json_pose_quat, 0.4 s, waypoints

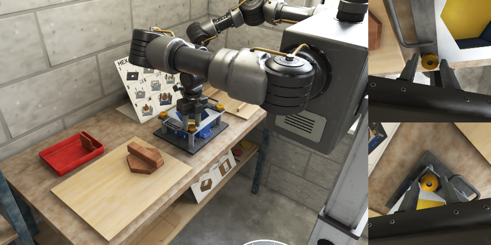R 626 -118 118, 0 0 -100, -55 -83 0, 43. L 469 75 118, 0 0 -100, -29 -96 0, 43. Camera -144 808 786, 55 -62 -57, -74 -67 1
{"right": {"position": [0.626, -0.118, 0.118], "rotation": [0.002, 0.958, -0.288, -0.001], "gripper": 0.043}, "left": {"position": [0.469, 0.075, 0.118], "rotation": [0.000, 0.989, -0.147, 0.000], "gripper": 0.043}}

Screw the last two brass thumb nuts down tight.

{"right": {"rotation": [0.001, 0.988, 0.156, 0.000]}, "left": {"position": [0.468, 0.075, 0.118], "rotation": [0.001, 0.954, 0.299, 0.000]}}
